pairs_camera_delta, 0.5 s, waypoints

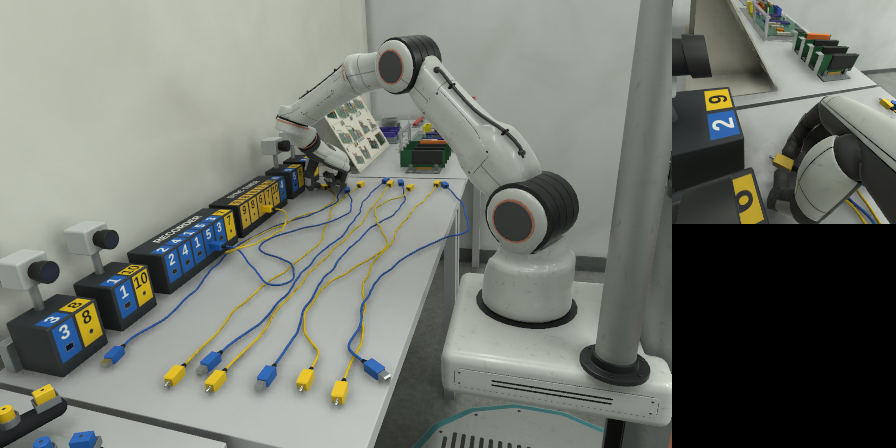R -38 -107 1478, -14 77 62, 88 -20 44, 7, tips 24 46 154, 25 88 157, 9 62 105, -14 57 94, -30 55 85. Base. Camera 429, -8 -93 -36

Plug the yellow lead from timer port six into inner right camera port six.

position x=+3 y=-1 z=+1 rotation rx=+0.0 ry=+0.0 rz=+0.1 grip=-1 thumb thumb_x=+0 thumb_y=+0 thumb_z=+0 index index_x=+0 index_y=-1 index_z=-1 middle middle_x=+0 middle_y=+0 middle_z=-1 ring ring_x=+0 ring_y=+0 ring_z=-1 little little_x=+0 little_y=+0 little_z=+0 | base forward=+0 left=+0 turn_left=+0.0
